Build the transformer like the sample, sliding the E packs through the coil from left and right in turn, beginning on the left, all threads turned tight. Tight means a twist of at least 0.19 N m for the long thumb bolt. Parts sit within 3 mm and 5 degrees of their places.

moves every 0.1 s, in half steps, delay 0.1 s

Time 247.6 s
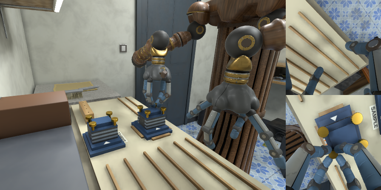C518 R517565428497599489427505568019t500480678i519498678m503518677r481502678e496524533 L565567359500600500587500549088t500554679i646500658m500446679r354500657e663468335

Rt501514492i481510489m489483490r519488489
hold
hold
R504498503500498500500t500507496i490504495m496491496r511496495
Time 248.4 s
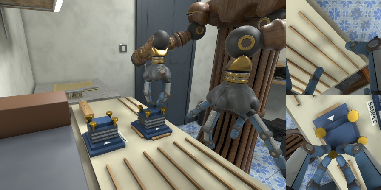C518 R517564428496599489421504561024t500478679i522500679m503521678r478501678e496523533 L565567359500600500587500549088t500554679i646500658m500446679r354500657e663468335

R502496502502420509500t500498499i502499499m500502499
R502496502502404511500r498500500e481458504
R502498502502402511500i502500500m499502500
R499496504504402511500m499501501e483458503
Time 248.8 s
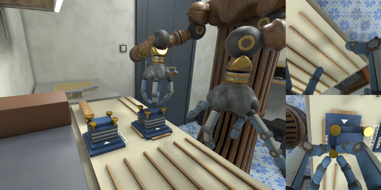C518 R517564428496599488400495493027t500476678i523499678m502523677r476501678e492515534 L565567359500600500587500549088t500554679i646500658m500446679r354500657e663468335

R499498504504404511500t500499501i502501501m497503502r499499501
R500500502503432507500t500505501i496501501m498497502r505499501
R502506502500472502500t500510501i490501501m499490501r510499501
R502506502500498500500t500504500i497500500m500497500r503500500
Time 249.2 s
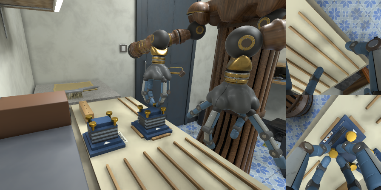C518 R517564428497599488411492455022t500480680i521500679m500521679r479500680e490510535 L565567359500600500587500549088t500554679i646500658m500446679r354500657e663468335

R501502504500508498500t500504497i493500496m500493496r508500495e500500498
R500504502499532496500t500510492i485499489m499484489r516500489e505512497
R500502502498566491500t500514491i480499487m499478487r521499487
R502500502496586489500i481501489m498481489e513534494
